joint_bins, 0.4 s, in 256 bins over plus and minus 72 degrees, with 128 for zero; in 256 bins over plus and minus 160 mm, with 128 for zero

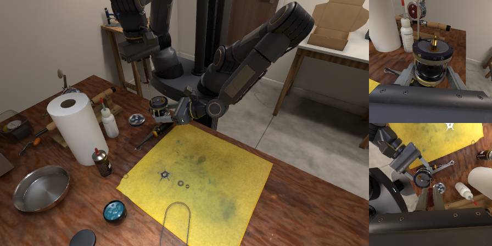R joints -67 50 -54 64 25 90 128, 448 79 245, -2 8 -100, 96 -28 -4, 11. L joints 42 34 27 125 65 41 27, 412 99 73, 30 -89 -34, -95 -32 0, 69. Torso joints 529. Base. Camera 863 514 594, -60 -41 -69, -56 83 0

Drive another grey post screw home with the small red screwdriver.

136 120 150 129 111 124 46 0 128 128 128 128 128 128 128 138 128 128 128 128
